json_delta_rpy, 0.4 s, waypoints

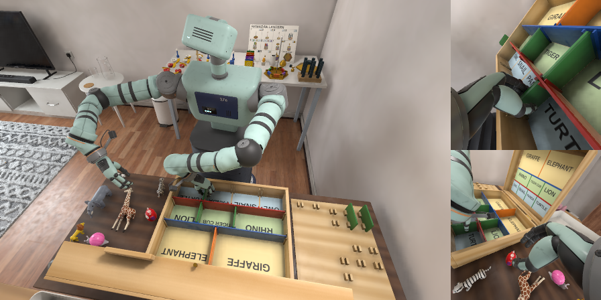R 515 -220 200, -27 34 -90, 77 63 0, 34, tips 13 16 104, 20 62 105, 6 63 105. L 406 27 46, -4 2 -100, 16 -99 -2, 14, tips 13 -26 105, 21 -53 106, 6 -53 106. Base. Camera 854 257 818, -67 -20 -71, -28 96 -1

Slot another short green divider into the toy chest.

{"right": {"position": {"x": 0.1, "y": 0.1, "z": -0.1}, "thumb": {"thumb_x": 0.2, "thumb_y": 0.1, "thumb_z": 0.0}, "index": {"index_x": 0.0, "index_y": -0.8, "index_z": 0.0}, "middle": {"middle_x": 0.0, "middle_y": -0.8, "middle_z": 0.0}}, "left": {"position": {"x": 0.2, "y": 0.1, "z": 16.6}, "grip": 0.19, "thumb": {"thumb_x": 0.1, "thumb_y": 0.5, "thumb_z": 0.0}, "index": {"index_x": -0.8, "index_y": 0.3, "index_z": 0.0}, "middle": {"middle_x": 0.0, "middle_y": -0.3, "middle_z": 0.0}}, "base": {"forward": -0.1, "left": 0.0, "turn_left": 0.0}}
